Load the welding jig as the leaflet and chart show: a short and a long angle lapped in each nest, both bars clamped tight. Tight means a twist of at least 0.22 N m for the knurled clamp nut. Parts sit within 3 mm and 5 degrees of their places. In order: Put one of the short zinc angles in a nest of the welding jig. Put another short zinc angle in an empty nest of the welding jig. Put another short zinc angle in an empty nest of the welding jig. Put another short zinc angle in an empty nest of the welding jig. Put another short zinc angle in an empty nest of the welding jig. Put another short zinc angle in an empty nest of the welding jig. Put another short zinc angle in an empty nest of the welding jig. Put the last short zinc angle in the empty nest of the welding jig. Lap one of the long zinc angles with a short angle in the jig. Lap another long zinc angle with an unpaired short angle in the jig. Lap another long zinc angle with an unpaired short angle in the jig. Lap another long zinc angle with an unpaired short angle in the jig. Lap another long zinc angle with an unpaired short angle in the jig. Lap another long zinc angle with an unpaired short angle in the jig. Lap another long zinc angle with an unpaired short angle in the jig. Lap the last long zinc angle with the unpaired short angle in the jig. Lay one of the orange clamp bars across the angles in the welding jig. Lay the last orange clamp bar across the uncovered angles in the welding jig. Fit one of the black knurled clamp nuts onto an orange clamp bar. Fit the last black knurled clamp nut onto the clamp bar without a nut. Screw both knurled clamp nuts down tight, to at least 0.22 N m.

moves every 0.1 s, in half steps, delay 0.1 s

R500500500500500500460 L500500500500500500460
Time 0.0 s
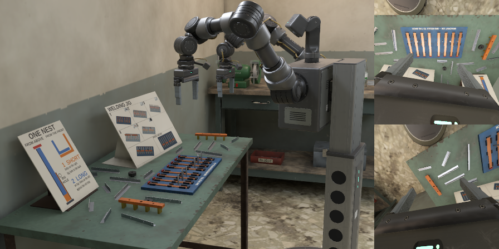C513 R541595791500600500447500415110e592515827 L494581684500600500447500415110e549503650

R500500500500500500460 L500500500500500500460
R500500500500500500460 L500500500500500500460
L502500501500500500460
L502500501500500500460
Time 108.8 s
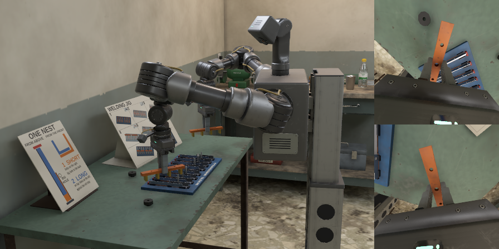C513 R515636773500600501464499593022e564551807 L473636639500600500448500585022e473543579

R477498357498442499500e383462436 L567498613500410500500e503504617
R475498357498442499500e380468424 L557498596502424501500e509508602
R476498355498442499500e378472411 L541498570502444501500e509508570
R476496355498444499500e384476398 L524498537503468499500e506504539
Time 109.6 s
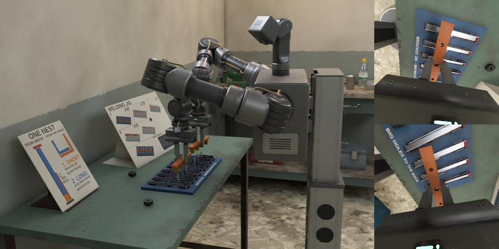C513 R505636717501600500409501541022e519539773 L488636664500600500405500532022e474544609

R497500469 L502532501
R500502489498496499500 L502524501
R499510497 L502510501
R500526500
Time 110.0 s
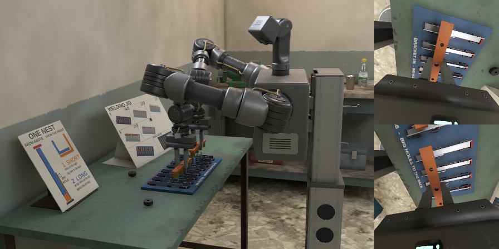C513 R504636711500600500405500532022e514539765 L488642664500600500405500533022e473548610

R503532499
R503522499
R500510500
hold
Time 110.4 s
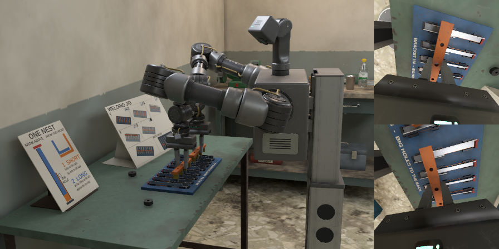C513 R504642711500600500405500532022e511544765 L488642664500600500405500533022e472549610

hold
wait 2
L500498500
R503500499 L500502500
R503506499 L500506500
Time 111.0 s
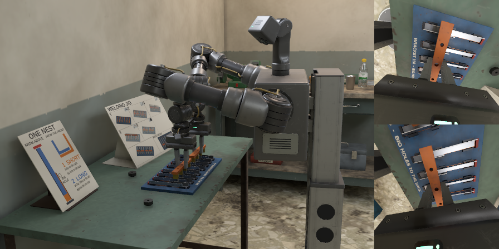C513 R504642711500600500405500532022e511544765 L488642664500600500405500533022e472549610

R501510498 L502508501
R500508500 L502508501
R500508500 L500508500
R502508501 L500508500
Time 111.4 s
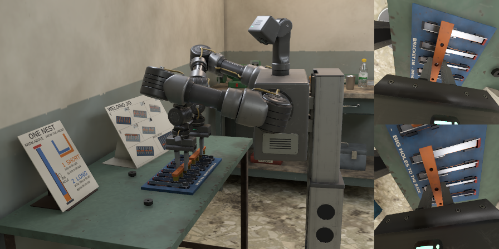C513 R504644711500600500405500532022e510546764 L488645664500600500405500533022e472550611

R503510499 L501508498
R501508498 L503510499
R500508500 L501510498
R500508500 L500508500
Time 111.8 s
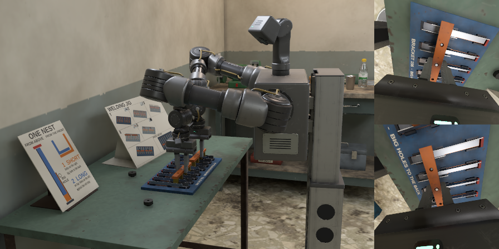C513 R504647711500600500405500533022e510548764 L488647664500600500405500533022e472552611

R502508501 L500506500
R503506499 L502506501
R501504498 L502504501
hold
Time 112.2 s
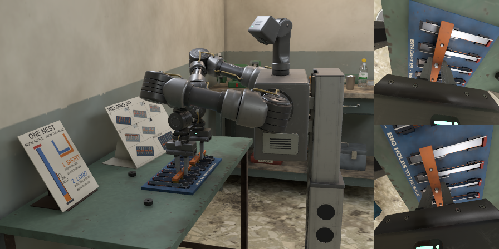C513 R504649711500600500405500533022e509550764 L488649664500600500405500533022e471554612

R500498500 L501498498
L501498498
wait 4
R503496499
hold
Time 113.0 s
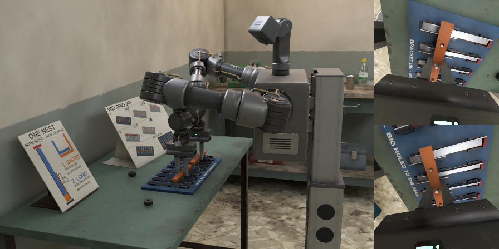C513 R504649711500600500405500533022e509550764 L487649664500600500405500533022e471554612

hold
hold
R501500498500500500524 L502500501500500500524
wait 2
R502498501
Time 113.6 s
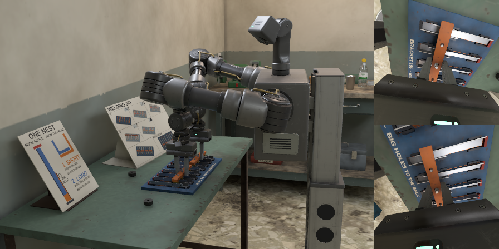C513 R504649711500600500405500533026e509550764 L488649664500600500405500533033e471554612

hold
hold
R500492500 L501492498
R500478500e507474499 L501476498
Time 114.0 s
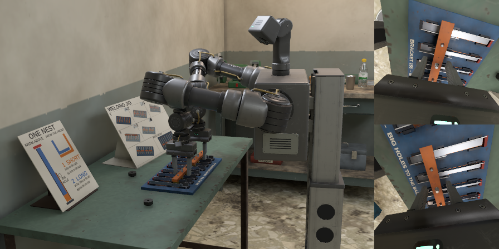C513 R504649711500600500405500533046e509550764 L488649664500600500405500533046e471554612

R500464500 L500462500
R501456498 L500454500
R491462496 L496464490
R475480492500502500500 L485480477500502500500
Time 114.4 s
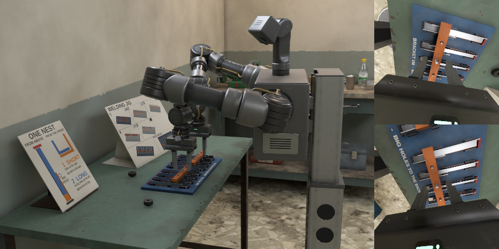C513 R504643711500600500405500532046e511544764 L488643664500600500405500533046e472550611

R444496480500508500500 L469498449500504500500e494490446
R408500466500512500500 L450502415500506500500e491492410
R382500455500514500500 L436500390500506500500e494492386
R370500453502516501500 L430500377500508500500
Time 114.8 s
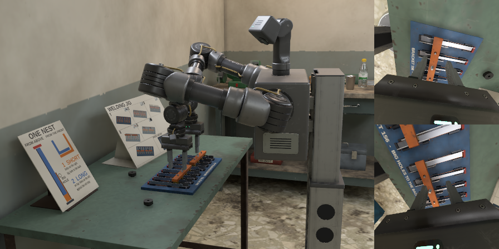C513 R493640707500600499407500537046e509543760 L482641655499600500406499535046e471547600

R368500454502516501500 L429500377500508500500
R368500454500516500500 L430500379500508500500
R366500453499516502500 L435500388498508499500
R363500454499518502500e469524373 L443500400498506499500e521500416
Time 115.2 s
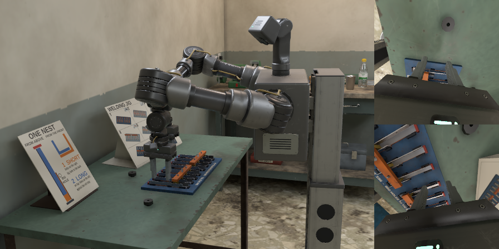C513 R467641698501600500412501547046e501547743 L468641630500600501408500540046e472548574

R375500457501516503500e478526362 L460506428500504500500
R392500463501514503500e486538363 L477518461
R421506473501510503500 L493534486
R452518485 L498546499
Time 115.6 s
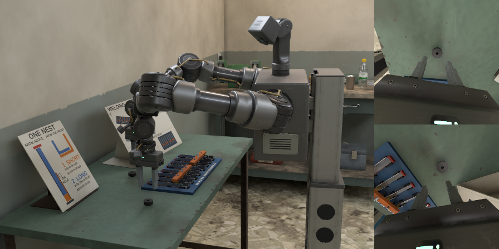C513 R442641689502600500418501557046e496553716 L459643614500600501410500543046e475549561

R478536496 L501546503
R492550499 L501530503
R498548499 L500514500
R500530500499500502500 L500504500
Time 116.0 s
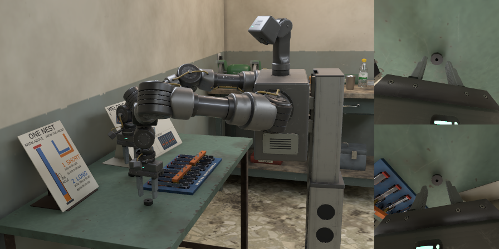C513 R435647687501600500419501559046e495562705 L458651614500600500410500543046e474555561

R500514500
hold
hold
hold
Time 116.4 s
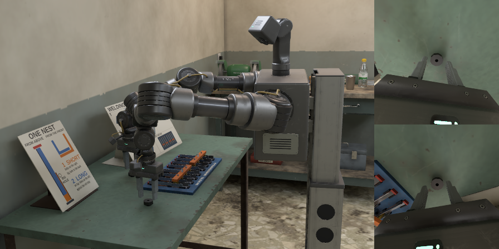C513 R435651687500600500419500559046e495565706 L458651614500600500410500543046e473555561

R499510502 L500510500
R501520503 L500520500
R502526501 L500524500
R500522500 L500522500
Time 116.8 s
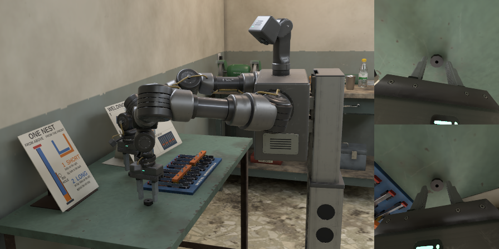C513 R435655687500600500419500558046e495567706 L458655614500600500410500543046e473557562

R500516500 L500516500
R500510500 L502510501
hold
L500502500
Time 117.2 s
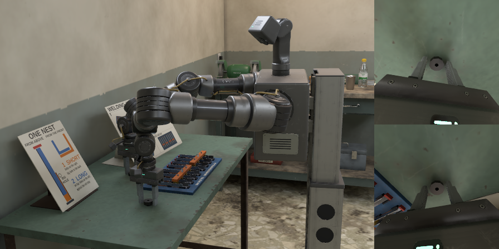C513 R435657687500600500419500559046e495569705 L458657614500600500410500543046e473559562

hold
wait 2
R500500500500500500482 L500498500499500502482
hold
hold
